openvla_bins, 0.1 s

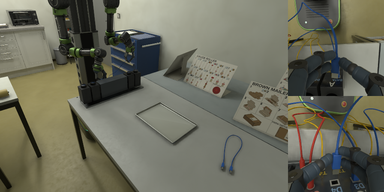R -371 -148 1493, 14 75 64, 65 -56 51, 8, tips 0 -13 144, 12 12 146, -12 13 146. L -148 -347 1645, -17 83 54, 85 -14 50, 7, tips 0 13 144, 12 -9 146, -12 -13 146. Base. Camera 1479, 3 -86 -51

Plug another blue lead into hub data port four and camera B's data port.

128 128 128 128 128 128 0 128 128 128 128 128 128 128 128 128 128 128 128 128 128 128 0 128 128 128 128 128 128 128 128 128 128 128 128
